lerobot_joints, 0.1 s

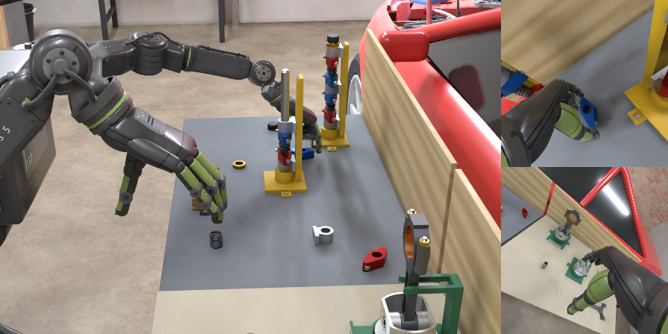R joints 127 81 -82 99 91 -98 18, 399 -446 379, 0 0 -100, 100 0 0, 96, tips 15 -12 123, 21 106 124, 4 106 125, -13 107 122, -28 104 102. L joints 81 48 -100 43 116 -41 -17, 645 441 25, -2 -14 -99, -100 6 1, 53, tips 15 0 125, 15 -94 126, 6 -43 74, -10 -40 66, -21 -40 59. Torso joints 331. Base. Camera 491 -1196 816, 1 89 -46, 100 -2 -2
{"right_j1.pos": 127.1, "right_j2.pos": 81.3, "right_j3.pos": -81.9, "right_j4.pos": 98.8, "right_j5.pos": 91.3, "right_j6.pos": -98.1, "right_j7.pos": 17.6, "right_grip.pos": 100, "right_thumb_x.pos": 14.9, "right_thumb_y.pos": -12.0, "right_thumb_z.pos": 123.1, "right_index_x.pos": 21.1, "right_index_y.pos": 105.6, "right_index_z.pos": 124.2, "right_middle_x.pos": 3.9, "right_middle_y.pos": 106.3, "right_middle_z.pos": 125.3, "right_ring_x.pos": -12.5, "right_ring_y.pos": 106.7, "right_ring_z.pos": 121.6, "right_little_x.pos": -28.1, "right_little_y.pos": 104.4, "right_little_z.pos": 102.2, "left_j1.pos": 81.4, "left_j2.pos": 48.4, "left_j3.pos": -99.5, "left_j4.pos": 43.4, "left_j5.pos": 116.3, "left_j6.pos": -40.6, "left_j7.pos": -16.6, "left_grip.pos": 56, "left_thumb_x.pos": 15.1, "left_thumb_y.pos": -0.1, "left_thumb_z.pos": 124.6, "left_index_x.pos": 14.9, "left_index_y.pos": -93.7, "left_index_z.pos": 125.7, "left_middle_x.pos": 6.1, "left_middle_y.pos": -43.5, "left_middle_z.pos": 73.9, "left_ring_x.pos": -9.6, "left_ring_y.pos": -40.3, "left_ring_z.pos": 65.7, "left_little_x.pos": -21.0, "left_little_y.pos": -39.5, "left_little_z.pos": 59.1, "t1.pos": 331.3, "forward.pos": 0.0, "left.pos": 0.0, "turn_left.pos": 0.0}

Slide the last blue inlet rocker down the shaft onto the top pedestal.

{"right_j1.pos": 127.1, "right_j2.pos": 81.4, "right_j3.pos": -81.9, "right_j4.pos": 98.9, "right_j5.pos": 91.4, "right_j6.pos": -98.1, "right_j7.pos": 17.6, "right_grip.pos": 100, "right_thumb_x.pos": 14.9, "right_thumb_y.pos": -12.0, "right_thumb_z.pos": 123.1, "right_index_x.pos": 21.1, "right_index_y.pos": 105.6, "right_index_z.pos": 124.3, "right_middle_x.pos": 3.9, "right_middle_y.pos": 106.3, "right_middle_z.pos": 125.3, "right_ring_x.pos": -12.6, "right_ring_y.pos": 106.7, "right_ring_z.pos": 121.6, "right_little_x.pos": -28.2, "right_little_y.pos": 104.3, "right_little_z.pos": 102.2, "left_j1.pos": 80.3, "left_j2.pos": 47.9, "left_j3.pos": -98.9, "left_j4.pos": 42.6, "left_j5.pos": 116.5, "left_j6.pos": -40.0, "left_j7.pos": -17.3, "left_grip.pos": 50, "left_thumb_x.pos": 15.1, "left_thumb_y.pos": -4.2, "left_thumb_z.pos": 124.6, "left_index_x.pos": 14.8, "left_index_y.pos": -90.9, "left_index_z.pos": 125.7, "left_middle_x.pos": 6.0, "left_middle_y.pos": -43.5, "left_middle_z.pos": 74.0, "left_ring_x.pos": -9.7, "left_ring_y.pos": -40.3, "left_ring_z.pos": 65.7, "left_little_x.pos": -21.5, "left_little_y.pos": -39.6, "left_little_z.pos": 58.5, "t1.pos": 331.3, "forward.pos": -0.1, "left.pos": 0.1, "turn_left.pos": 0.0}
